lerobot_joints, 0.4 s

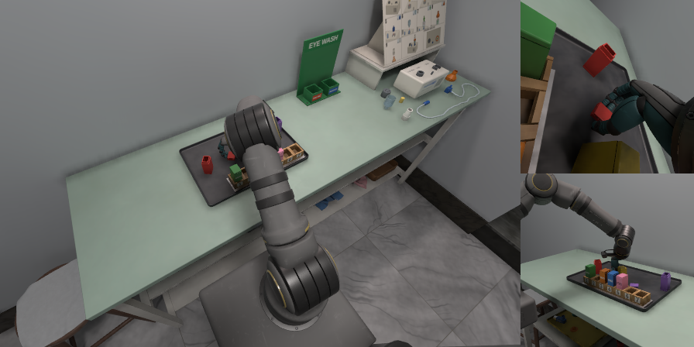R joints 4 49 -26 85 68 60 -115, 547 -88 17, 0 0 -100, 61 79 0, 33, tips 13 16 105, 17 62 106, 3 62 106. Torso joints 503. Base. Camera 3 120 667, 51 -31 -80, -52 -86 0
{"j1.pos": 4.2, "j2.pos": 49.0, "j3.pos": -25.6, "j4.pos": 84.9, "j5.pos": 68.5, "j6.pos": 60.3, "j7.pos": -115.5, "grip.pos": 41, "thumb_x.pos": 12.8, "thumb_y.pos": 16.5, "thumb_z.pos": 105.0, "index_x.pos": 17.5, "index_y.pos": 62.5, "index_z.pos": 105.8, "middle_x.pos": 3.0, "middle_y.pos": 61.7, "middle_z.pos": 105.7, "t1.pos": 503.1, "forward.pos": 0.0, "left.pos": 0.0, "turn_left.pos": 0.0}

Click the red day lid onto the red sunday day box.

{"j1.pos": 2.9, "j2.pos": 49.4, "j3.pos": -27.5, "j4.pos": 84.9, "j5.pos": 69.7, "j6.pos": 61.2, "j7.pos": -115.7, "grip.pos": 11, "thumb_x.pos": 12.9, "thumb_y.pos": 22.5, "thumb_z.pos": 103.6, "index_x.pos": 17.5, "index_y.pos": 53.3, "index_z.pos": 104.7, "middle_x.pos": 3.0, "middle_y.pos": 54.7, "middle_z.pos": 104.6, "t1.pos": 502.0, "forward.pos": -0.1, "left.pos": -0.1, "turn_left.pos": 0.0}
